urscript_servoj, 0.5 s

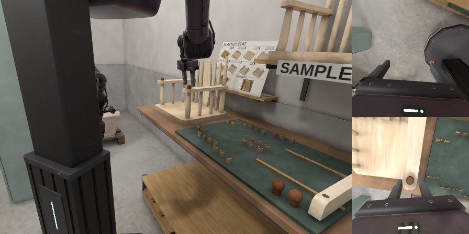R joints 33 -7 -26 65 -16 -89 63, 600 -20 998, 18 -7 -98, -37 -93 0, 44. L joints 44 43 -124 93 -34 -44 119, 187 270 758, -1 23 -97, -29 -93 -21, 110. Torso joints 925. Base. Camera -380 -408 1162, 86 40 -32, 43 -90 3
servoj([0.5675, -0.1185, -0.4452, 1.1285, -0.2725, -1.5521, 1.0973]) # right
rq_move(154) # right
servoj([0.7679, 0.7457, -2.1605, 1.6238, -0.5848, -0.7750, 2.0744]) # left
rq_move(0) # left
set_torso([0.925])
set_base([0.000, 0.000, 0.0000])

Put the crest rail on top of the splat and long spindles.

servoj([0.4537, -0.0683, -0.3979, 1.3871, -0.2980, -1.6786, 1.0769]) # right
servoj([0.7677, 0.7450, -2.1597, 1.6240, -0.5865, -0.7759, 2.0757]) # left
